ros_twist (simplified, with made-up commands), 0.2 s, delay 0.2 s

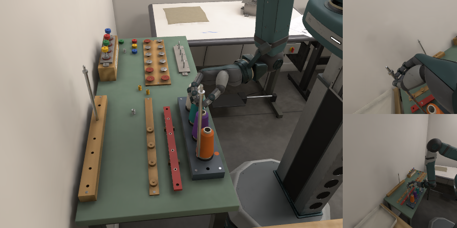R 524 193 1101, 54 81 -24, 83 -56 -2, 5, tips 15 35 124, 21 56 123, 4 55 121. Base. Camera 669 683 1513, -11 -74 -67, -99 14 0

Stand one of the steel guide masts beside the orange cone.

twist: {linear: {x: -0.020, y: 0.009, z: -0.054}, angular: {x: 0.00, y: 0.00, z: 0.00}}
gripper: {position: 0.000}
thumb: {thumb_x: 0.000, thumb_y: 0.000, thumb_z: 0.000}
index: {index_x: 0.000, index_y: 0.000, index_z: 0.000}
middle: {middle_x: 0.000, middle_y: 0.000, middle_z: 0.000}
cmd_vel: {linear: {x: 0.000, y: 0.000}, angular: {z: 0.00}}
